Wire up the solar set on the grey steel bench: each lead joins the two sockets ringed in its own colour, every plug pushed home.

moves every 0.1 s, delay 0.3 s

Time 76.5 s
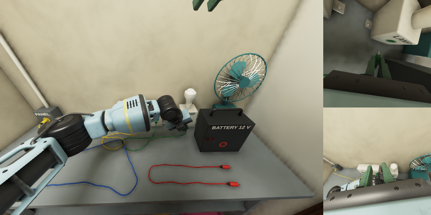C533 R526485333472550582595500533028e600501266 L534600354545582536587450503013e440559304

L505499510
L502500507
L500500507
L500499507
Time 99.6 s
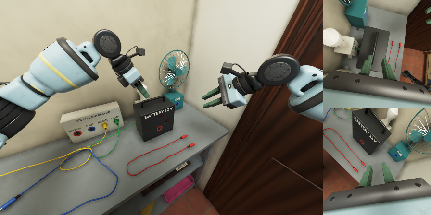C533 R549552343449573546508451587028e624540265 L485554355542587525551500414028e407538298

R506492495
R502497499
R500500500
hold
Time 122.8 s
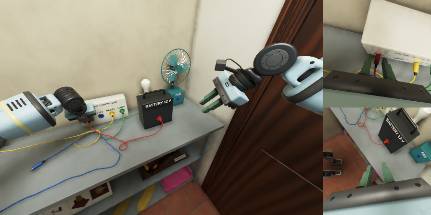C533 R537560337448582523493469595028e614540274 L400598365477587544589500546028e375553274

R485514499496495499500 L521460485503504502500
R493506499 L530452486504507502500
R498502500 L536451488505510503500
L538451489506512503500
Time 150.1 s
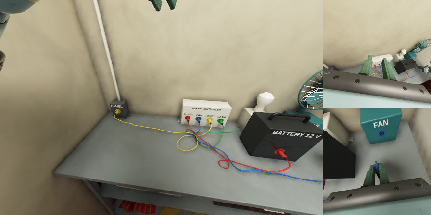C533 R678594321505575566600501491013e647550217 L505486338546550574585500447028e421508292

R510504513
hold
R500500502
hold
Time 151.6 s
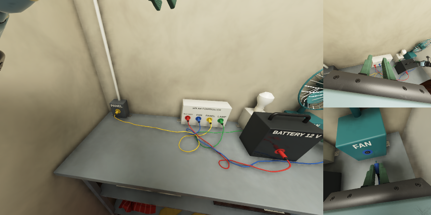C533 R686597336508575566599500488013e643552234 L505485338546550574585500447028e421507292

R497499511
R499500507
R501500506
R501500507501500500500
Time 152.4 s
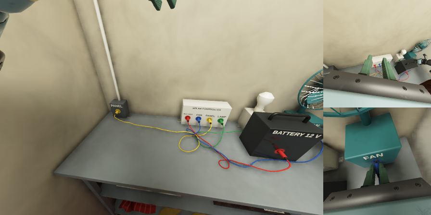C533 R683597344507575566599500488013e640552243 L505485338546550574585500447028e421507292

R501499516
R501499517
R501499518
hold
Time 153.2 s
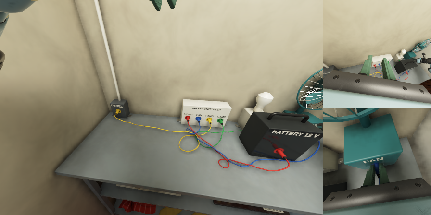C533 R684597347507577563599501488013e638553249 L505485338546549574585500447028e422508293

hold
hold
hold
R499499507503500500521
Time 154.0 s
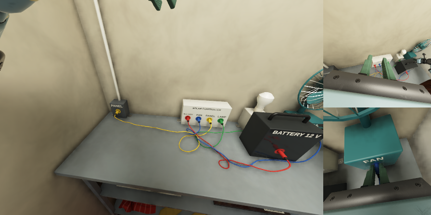C533 R683597346507576565599501488025e639553245 L505485338546550574585500447028e421507292

R503495497
R499491493
R499486488
R499480483
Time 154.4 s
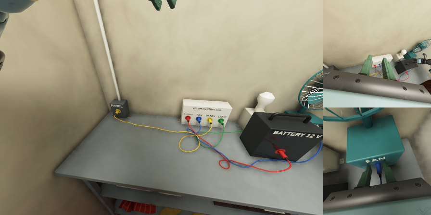C533 R683596345507575566599501488034e640552242 L505485338546550574585500447028e421507292

R498474480501500500500
R498465478502500500500e510487472
R498459478502501501500e507487473
R498462480e505490479
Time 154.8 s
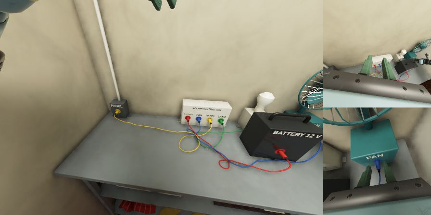C533 R683589339508574566599500488034e644549233 L505485338546550574585500447028e421507292

R498469483499499500500
R498477488498499499500
R498484493
R499492497499500500500
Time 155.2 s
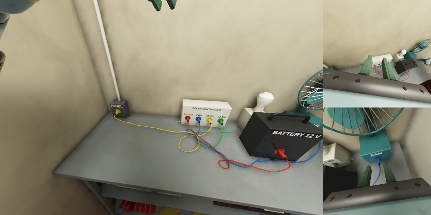C533 R682574331508573568599501487034e646545224 L505486338546550574585500447028e421508292

hold
hold
hold
hold
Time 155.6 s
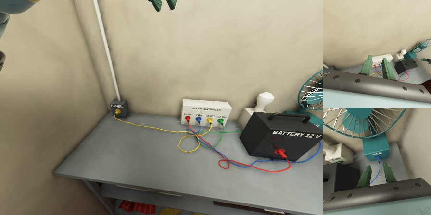C533 R681568328508574566599500488034e646544223 L505486338546550574585500447028e421508292

hold
R500500500
hold
hold
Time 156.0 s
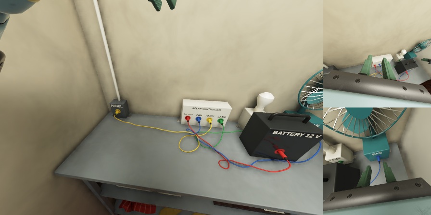C533 R681568328508574566599500488034e646544223 L505486338546550574585500447028e421508292

hold
hold
hold
hold
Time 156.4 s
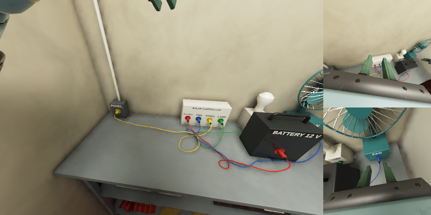C533 R681568328508574566599500488034e646544223 L505486338546550574585500447028e421508292

done
